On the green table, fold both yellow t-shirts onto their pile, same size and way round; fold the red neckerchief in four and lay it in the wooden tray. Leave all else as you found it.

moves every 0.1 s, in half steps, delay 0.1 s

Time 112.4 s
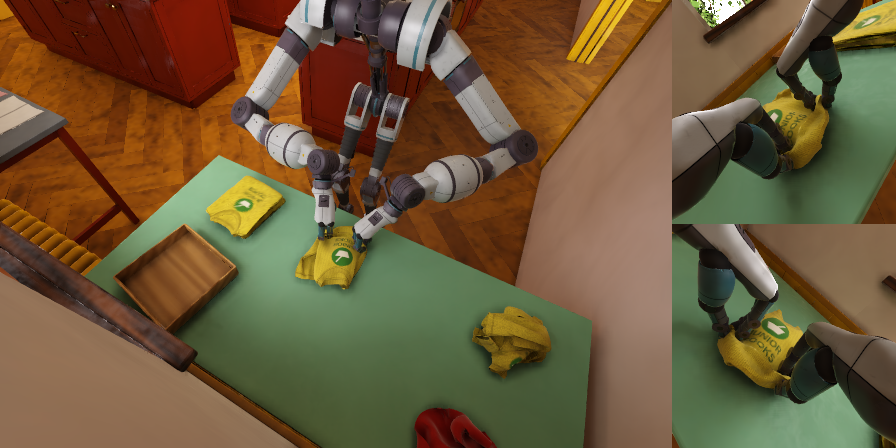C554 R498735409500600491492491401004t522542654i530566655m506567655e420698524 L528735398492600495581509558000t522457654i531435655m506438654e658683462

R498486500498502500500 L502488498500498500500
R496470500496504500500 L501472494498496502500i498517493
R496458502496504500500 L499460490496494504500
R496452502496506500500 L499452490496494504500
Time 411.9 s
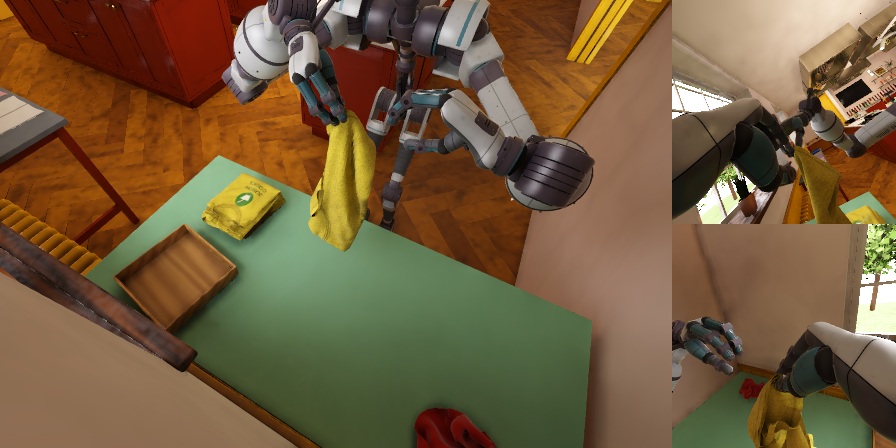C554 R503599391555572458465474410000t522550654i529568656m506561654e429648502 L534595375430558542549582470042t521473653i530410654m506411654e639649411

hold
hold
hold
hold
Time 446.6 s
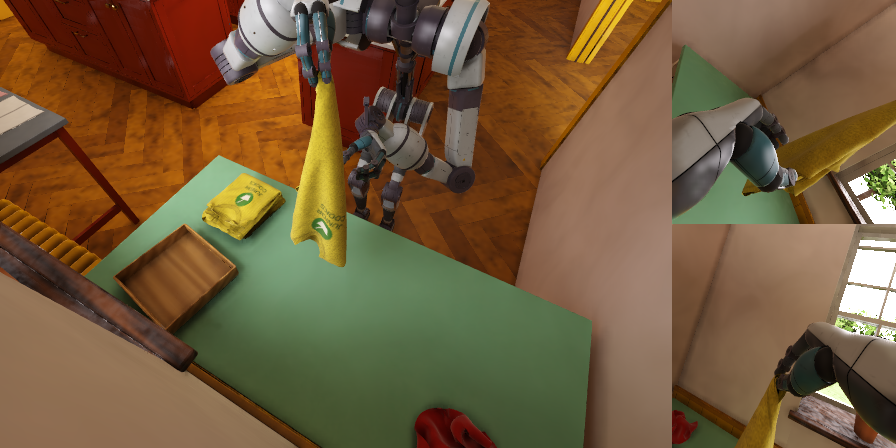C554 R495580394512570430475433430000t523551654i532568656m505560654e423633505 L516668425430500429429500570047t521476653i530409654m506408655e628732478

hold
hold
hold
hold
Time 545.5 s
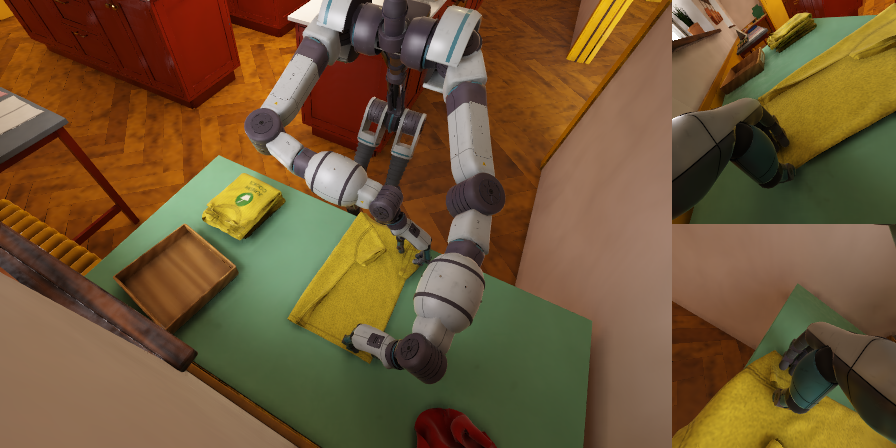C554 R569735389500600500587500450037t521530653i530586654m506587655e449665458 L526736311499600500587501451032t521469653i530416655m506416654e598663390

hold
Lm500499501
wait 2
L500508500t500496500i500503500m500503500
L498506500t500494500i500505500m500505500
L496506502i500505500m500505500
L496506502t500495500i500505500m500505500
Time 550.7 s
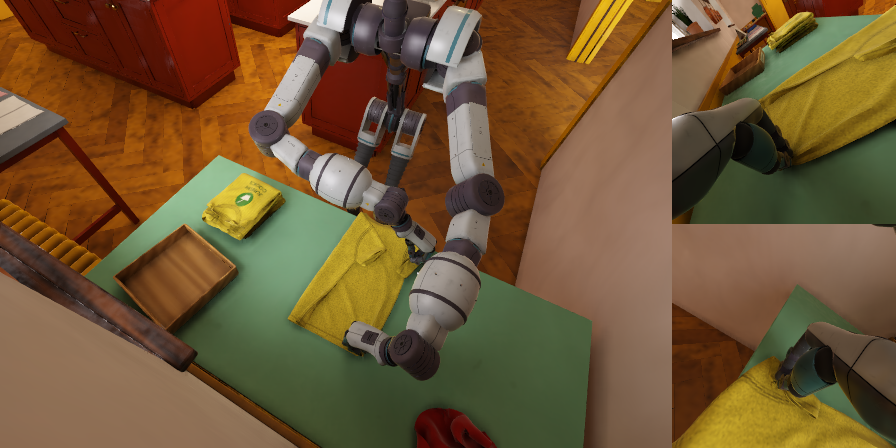C554 R572735387500600500587500450000t520553653i530563654m506561654e453665456 L523736313500600500587500451000t521451654i530439654m505437654e598663390

R507480493502498498500t503520493 L500498500
R509466491 L500492500
R509458491 L500488500
R509452493e503468486 L500484500
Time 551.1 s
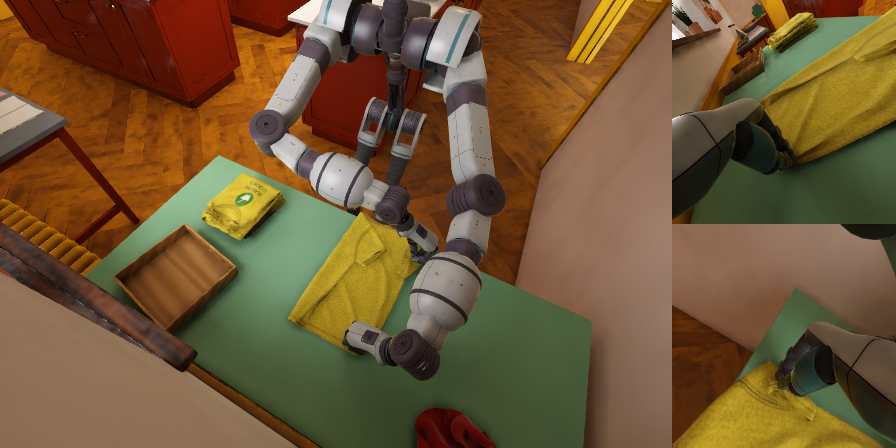C554 R574729385501600500587499451000t520553653i530564655m506561654e453663455 L523735313500600500587500451000t520451654i530440654m505437654e599663390

R505452493m501493497 L500484500
R500452496 L498484500
R494454499 L496484502
R488452501 L494484505
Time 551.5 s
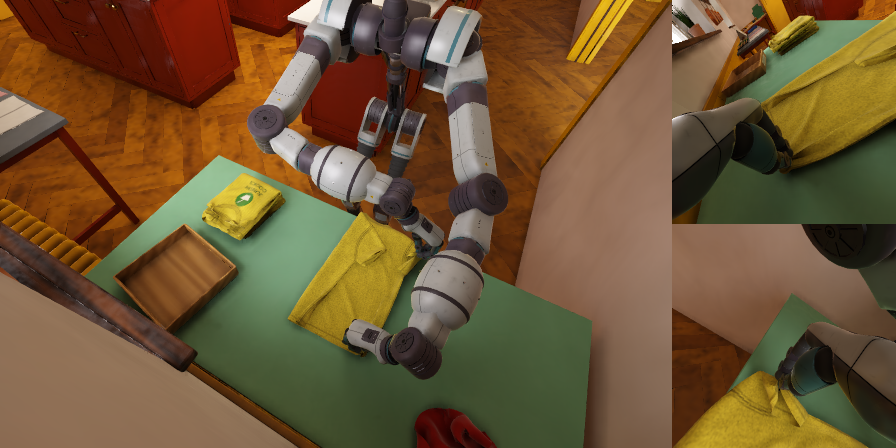C554 R574720384501600500587499451000t520553653i530564655m506561655e453657453 L523732313500600500587500451000t520451654i530440654m505436654e600662389

R482452506 L492484505
R477456508 L490486505
R473460510 L487486507
R469472513e471476511 L485488509
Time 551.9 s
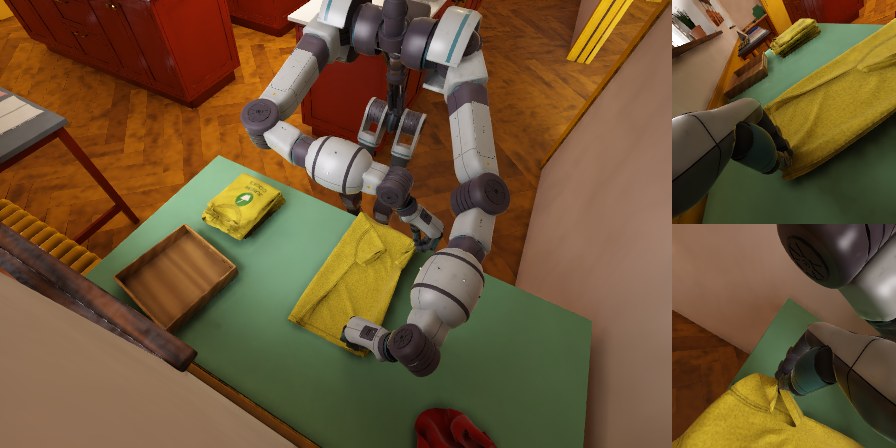C554 R570711386501600500587499451000t520553653i530564655m506561655e448653454 L521729314500600500587500451000t520450654i530439654m505436654e601662389

R465476513 L483488510
R459482516 L483490510
R456486520 L481492512
R454492522 L483494512
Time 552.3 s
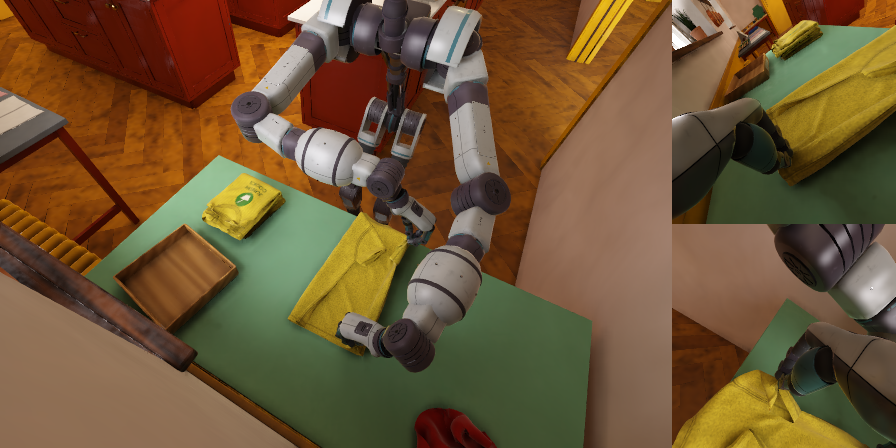C554 R562707389501600500587499451000t520553653i530564655m506561655e441650458 L517727316500600500587500451000t520450654i530440654m505436654e601662389

R454494520 L485496509
R456502520 L487500507
R458510520 L488504505
R458516520e466502529 L490504505
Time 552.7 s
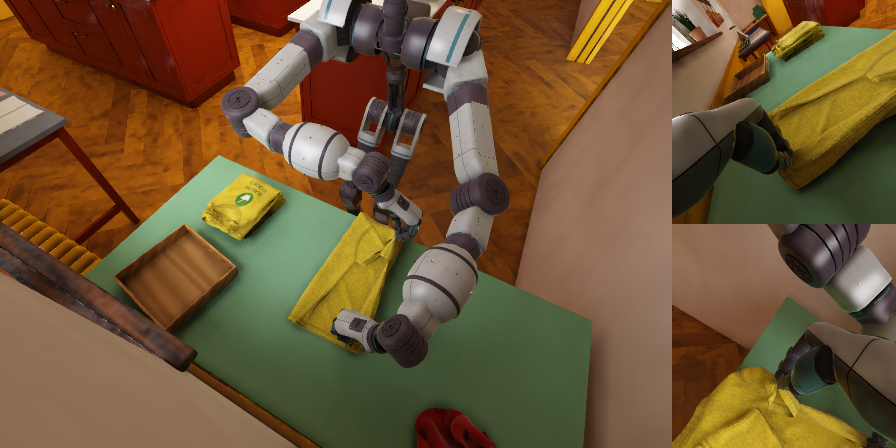C554 R553707393501600500587499451000t520553653i530564655m506561655e433650464 L514726318500600500587500451000t520450654i530440654m505436654e600662389

R458520520e466500529 L490506505
R460520520 L490504505
R462526521 L492506505
R462526519 L492506505
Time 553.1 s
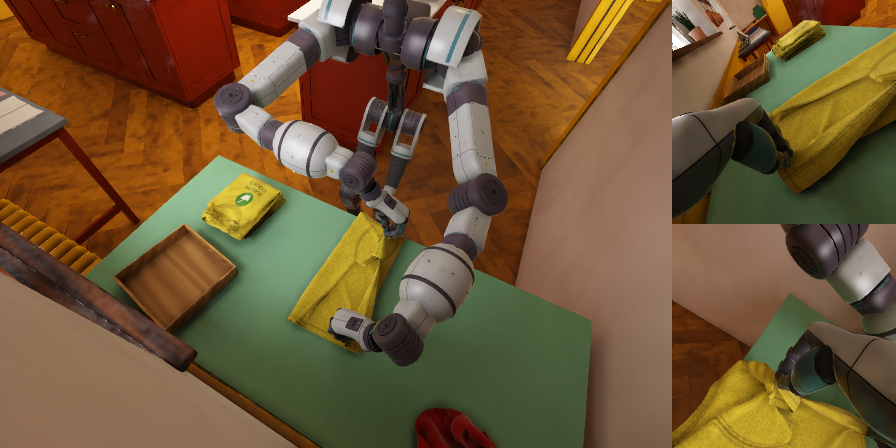C554 R545711397501600500587499451000t520553653i530564655m506561655e426651470 L513727318500600500587500451000t520450654i530440654m505436654e599663390

R464526519 L492506505
R465528517 L492508505
R467530517 L492508505
R469532515 L492508505
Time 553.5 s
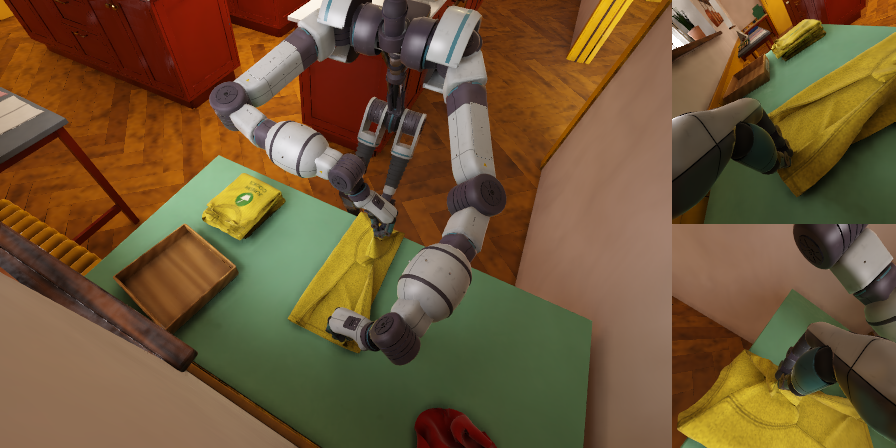C554 R538717401501600500587499451000t520553653i530564655m506561655e421654477 L511729319500600500587500451000t520450654i530440654m505436654e599664390

R469534515 L494508503
R471538515 L494508503
R473540514e486510523 L494510503
R479534510e487506517 L494508503
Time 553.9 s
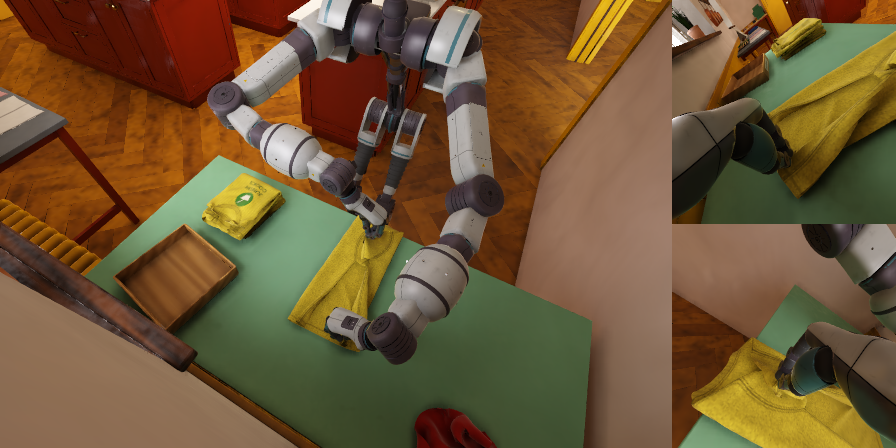C554 R532724404501600501587499451000t520553653i530564655m506561655e418658482 L510730320500600500587500451000t520450654i530440654m505436654e598664390

R485524507e491506513 L498506502
R492514505
R496504502
hold
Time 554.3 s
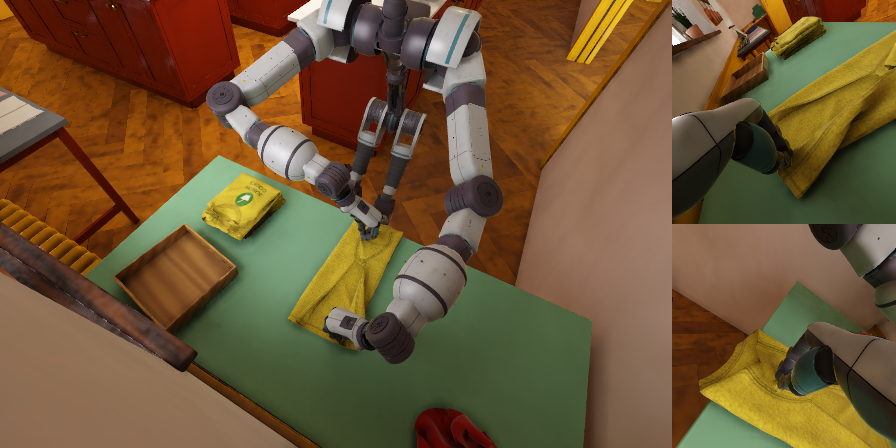C554 R530727405501600500587499451000t520553653i530564655m506561655e417659484 L510731320500600500587500451000t520450654i530440654m505436654e598665390

hold
hold
hold
hold
hold
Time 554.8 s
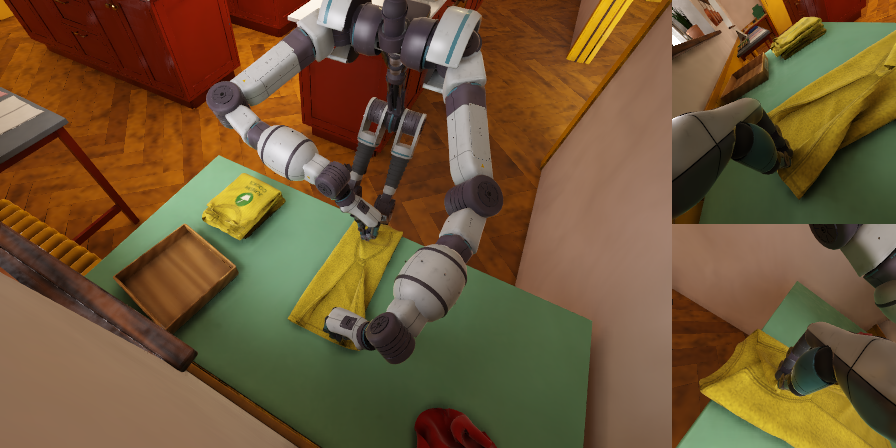C554 R530727405501600501587500451000t520553653i530564655m506561655e417659484 L510731320500600500587500451000t520450654i530440654m505436654e598665390

hold
hold
hold
hold
hold
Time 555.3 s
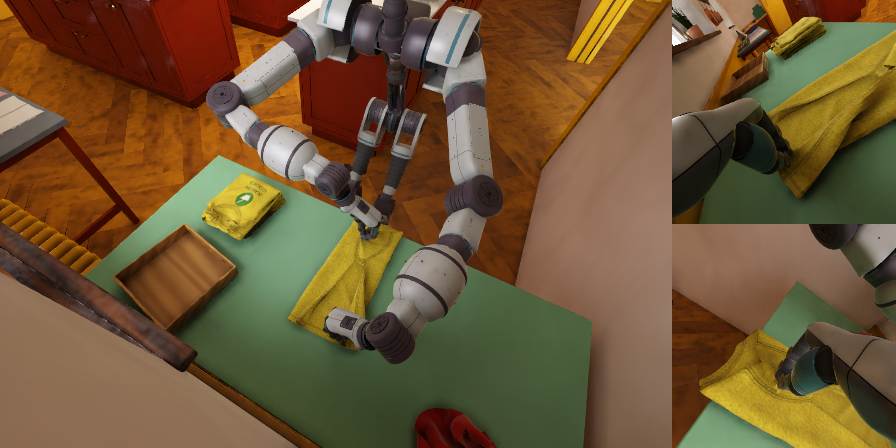C554 R530727405501600501587500451000t520553653i530564655m506561655e417659484 L510731320500600500587500451000t520450654i530440654m505436654e598665390

hold
hold
hold
hold
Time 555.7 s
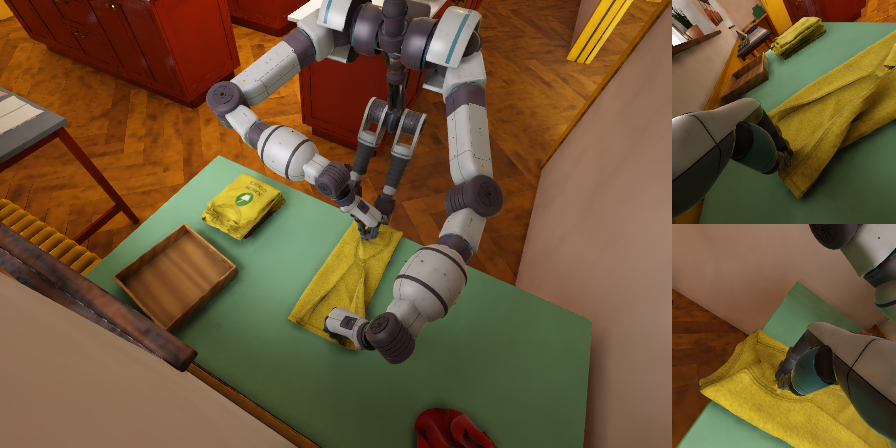C554 R530727405501600501587500451000t520553653i530564655m506561655e417659484 L510731320500600500587500451000t520450654i530440654m505436654e598665390

hold
hold
hold
hold
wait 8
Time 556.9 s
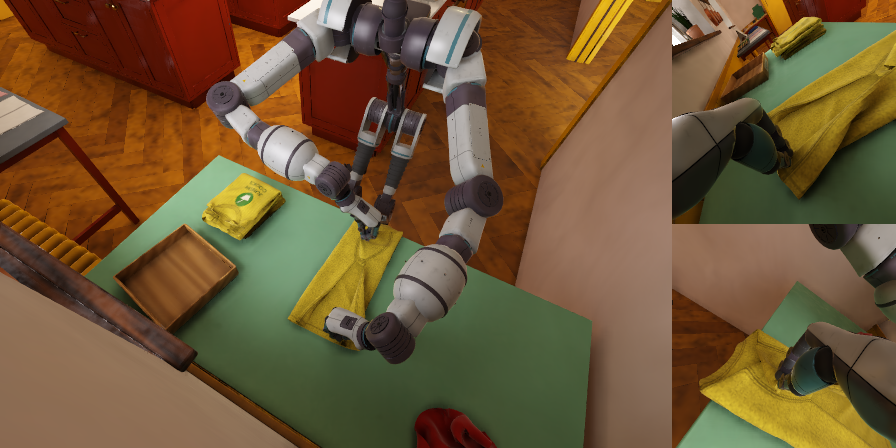C554 R530727405501600501587500451000t520553653i530564655m506561655e417659484 L510731320500600500587500451000t520450654i530440654m505436654e598665390

hold
hold
hold
hold
hold
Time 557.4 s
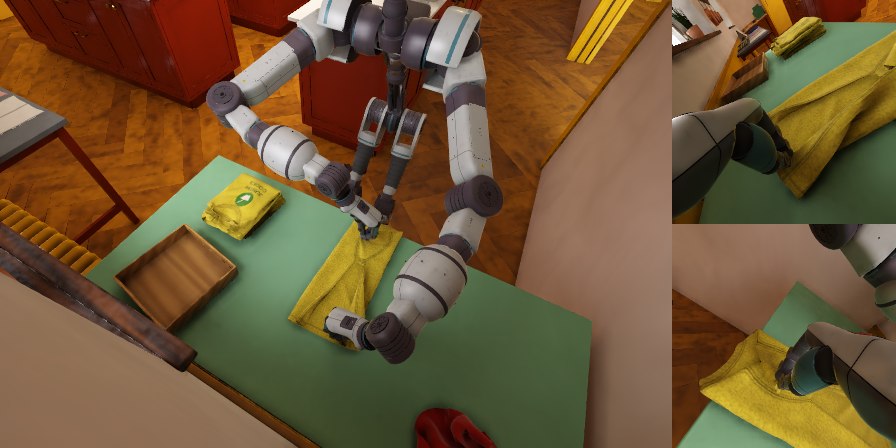C554 R530727405501600501587500451000t520553653i530564655m506561655e417659484 L510731320500600500587500451000t520450654i530440654m505436654e598665390

hold
hold
hold
hold
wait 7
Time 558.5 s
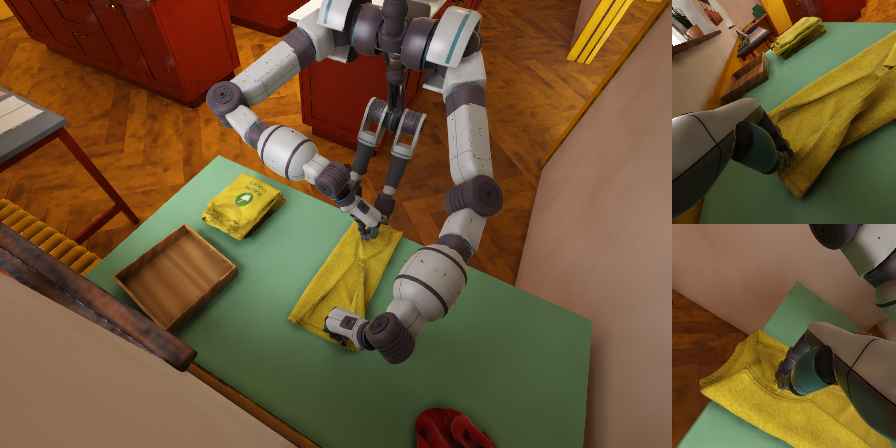C554 R530727405501600501587500451000t520553653i530564655m506561655e417659484 L510731320500600500587500451000t520450654i530440654m505436654e598665390

hold
hold
hold
hold
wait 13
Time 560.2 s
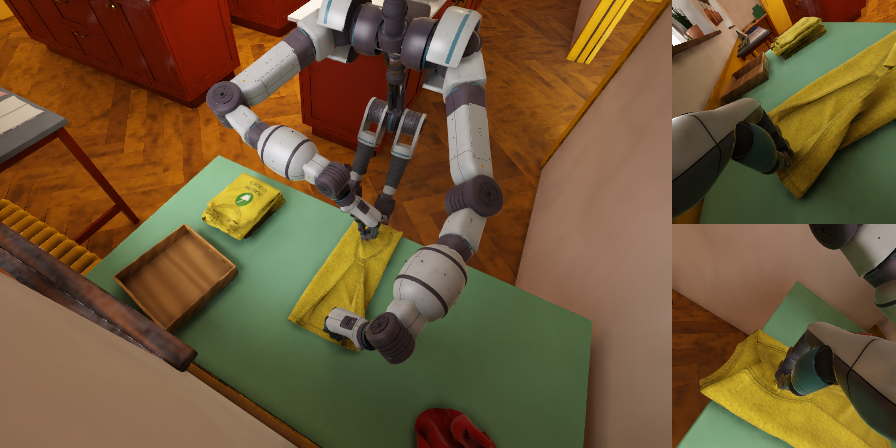C554 R530727405501600501587500451000t520553653i530564655m506561655e417659484 L510731320500600500587500451000t520450654i530440654m505436654e598665390

hold
hold
hold
hold
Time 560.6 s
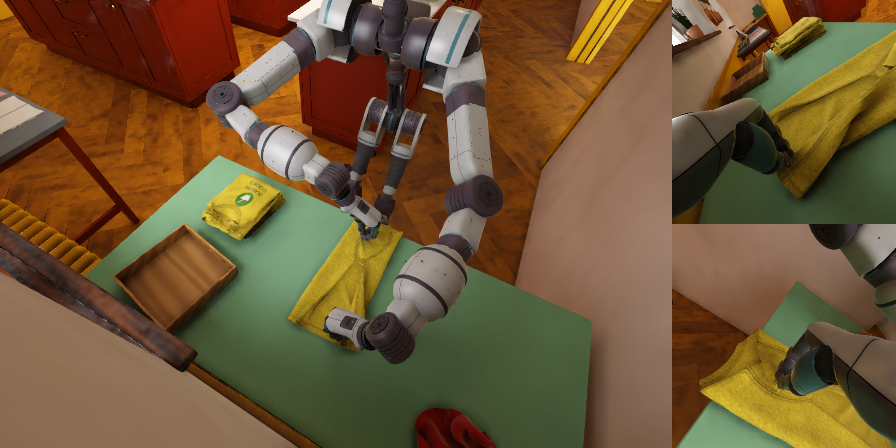C554 R530727405501600501587500451000t520553653i530564655m506561655e417659484 L510731320500600500587500451000t520450654i530440654m505436654e598665390

hold
hold
hold
hold
hold
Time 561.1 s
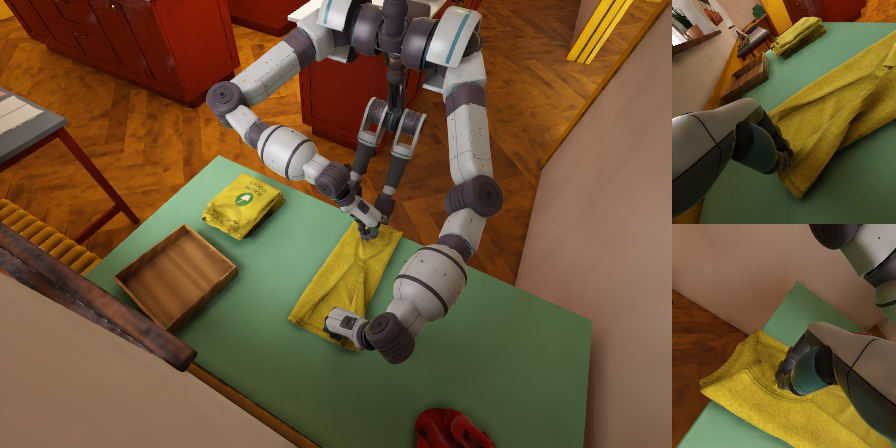C554 R530727405501600501587500451000t520553653i530564655m506561655e417659484 L510731320500600500587500451000t520450654i530440654m505436654e598665390

hold
hold
hold
hold
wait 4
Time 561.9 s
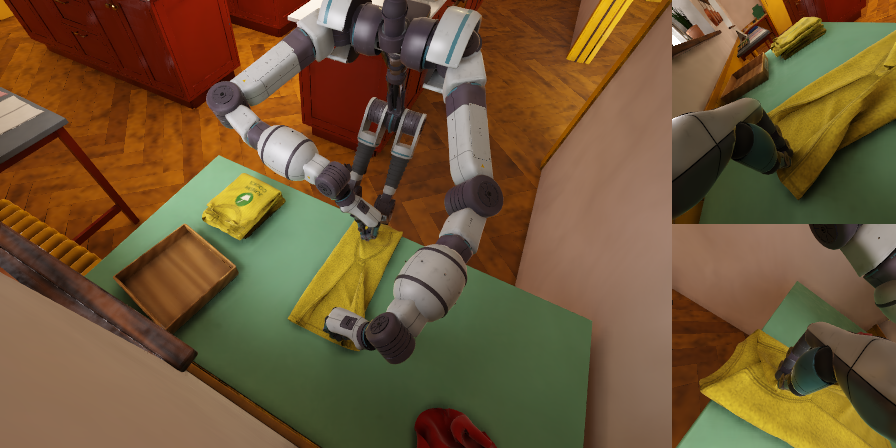C554 R530727405501600501587500451000t520553653i530564655m506561655e417659484 L510731320500600500587500451000t520450654i530440654m505436654e598665390

hold
hold
hold
hold
hold
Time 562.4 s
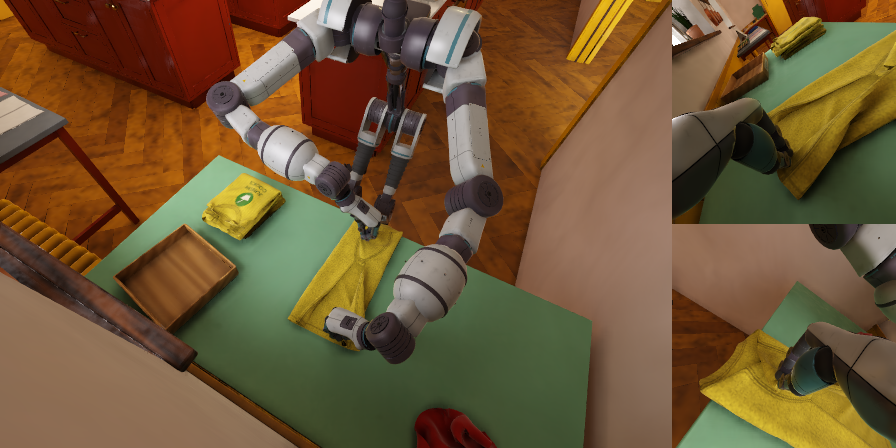C554 R530727405501600501587500451000t520553653i530564655m506561655e417659484 L510731320500600500587500451000t520450654i530440654m505436654e598665390

hold
hold
hold
hold
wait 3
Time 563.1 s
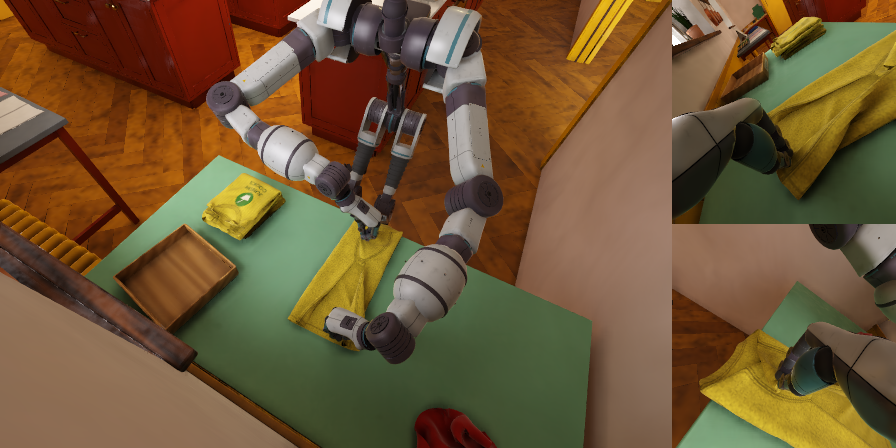C554 R530727405501600501587500451000t520553653i530564655m506561655e417659484 L510731320500600500587500451000t520450654i530440654m505436654e598665390

hold
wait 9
L494498503
L488494505
L479490510e492490497
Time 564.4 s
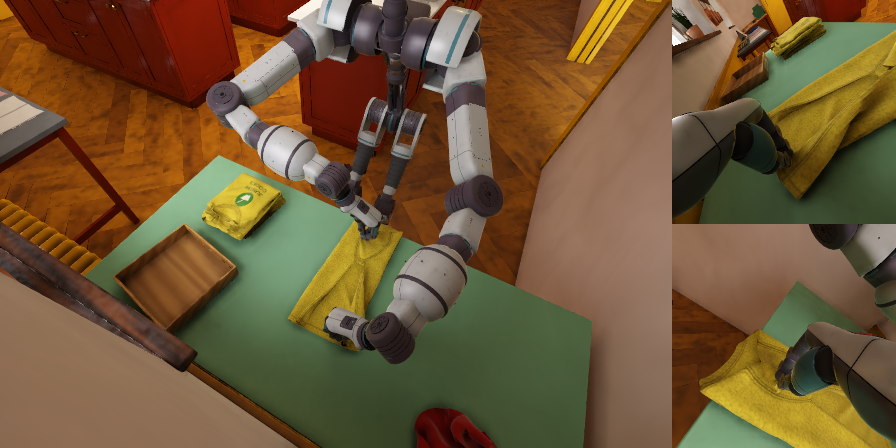C554 R530727405501600501587500451000t520553653i530564655m506561655e417659484 L509731321500600500587500451000t520450654i530440654m505436654e597665390

L475488512500502498500e490490497
L473490516e488494499
L473498516e490502501
L471498515
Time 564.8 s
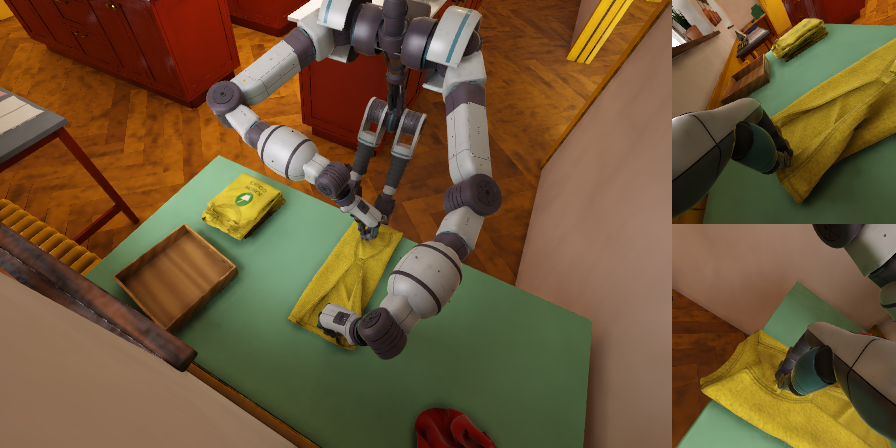C554 R530727405501600501587500451000t520553653i530564655m506561655e417658484 L504729323501600500587499450000t520450654i530440654m505436654e596664390

L471502515502500502500
L471504517
L473504514
L477506514
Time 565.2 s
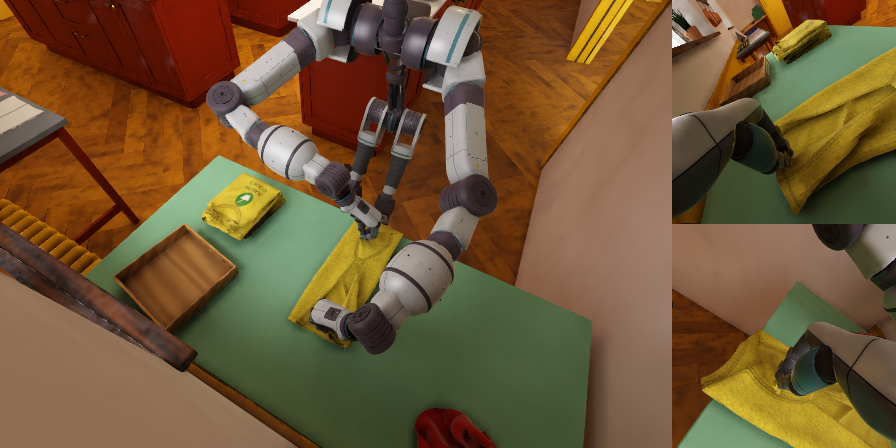C554 R530727405501600501587500451000t520553653i530564655m506561655e417658484 L498729326500600501587500450000t520450654i530440654m505436654e593665391

L483506510
L490504505
hold
hold
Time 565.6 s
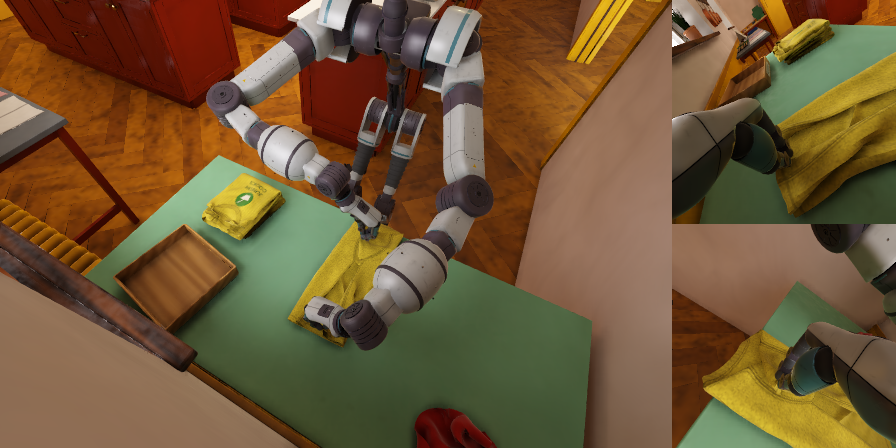C554 R530727405501600501587500451000t520553653i530564655m506561655e417658484 L496730328500600501587500450000t520450654i530440654m505436654e592665391

hold
hold
hold
hold
